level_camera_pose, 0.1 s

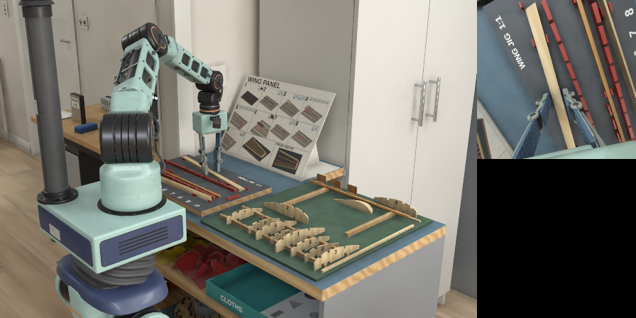R -93 660 1837, 0 100 0, -84 0 -54, 31. Base. Camera 701, 0 33 95, 100 1 0
R477665709500600500416500446031 B500500500

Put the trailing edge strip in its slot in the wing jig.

R477664709500600500416500446031
